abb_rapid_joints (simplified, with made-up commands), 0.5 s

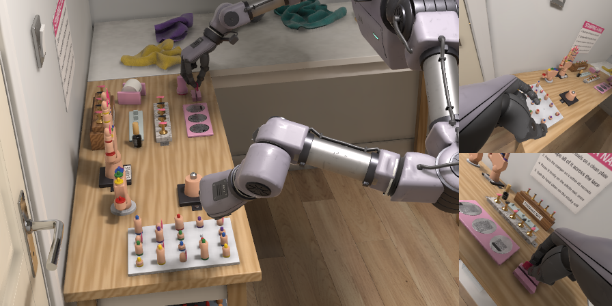R joints -18 69 95 81 -33 -18, 441 -564 51, 8 3 -100, 96 25 9, 0, tips 15 39 124, 21 50 124, 5 50 124, -12 43 56, -28 40 51. L joints 3 58 114 95 -68 23, 441 310 182, -29 -67 -69, -96 25 16, 23, tips 15 -20 125, 23 -73 125, 5 -43 74, -11 -40 66, -27 -38 59. Torso joints 489. Base. Camera 565 1565 949, -9 -88 -47, -99 13 -5
T_ROB_R: MoveAbsJ [-17.9,69.3,94.7,81.4,-32.9,-18.3], v10, fine, tool0;
T_ROB_R: g_MoveTo 0.0;
T_ROB_R: Set_thumb [15.0,38.6,124.3];
T_ROB_R: Set_index [20.7,50.0,124.2];
T_ROB_R: Set_middle [5.0,50.1,124.4];
T_ROB_R: Set_ring [-11.8,43.3,55.9];
T_ROB_R: Set_little [-27.8,40.3,51.2];
T_ROB_L: MoveAbsJ [2.8,57.9,113.8,95.0,-67.6,23.1], v10, fine, tool0;
T_ROB_L: g_MoveTo 23.4;
T_ROB_L: Set_thumb [15.0,-19.8,124.6];
T_ROB_L: Set_index [22.8,-73.1,125.3];
T_ROB_L: Set_middle [5.0,-43.2,74.3];
T_ROB_L: Set_ring [-11.3,-39.8,65.9];
T_ROB_L: Set_little [-27.1,-37.7,59.4];
Set_torso [488.6];
Set_base [0.0,0.0,0.0];

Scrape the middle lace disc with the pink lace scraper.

T_ROB_R: MoveAbsJ [-16.3,68.7,92.3,84.8,-34.5,-23.3], v30, fine, tool0;
T_ROB_R: Set_thumb [19.7,65.8,112.2];
T_ROB_R: Set_index [18.7,31.2,113.8];
T_ROB_R: Set_middle [5.0,38.8,117.5];
T_ROB_R: Set_ring [-11.7,43.4,55.9];
T_ROB_R: Set_little [-27.6,40.4,51.2];
T_ROB_L: MoveAbsJ [2.8,57.9,113.8,95.0,-67.7,23.1], v10, fine, tool0;
T_ROB_L: g_MoveTo 23.8;
T_ROB_L: Set_thumb [14.3,-19.6,123.8];
T_ROB_L: Set_index [22.8,-73.5,125.3];
T_ROB_L: Set_middle [5.0,-43.2,74.4];
T_ROB_L: Set_ring [-11.3,-39.8,66.0];
T_ROB_L: Set_little [-27.4,-37.6,59.1];
Set_base [0.0,-0.1,0.0];
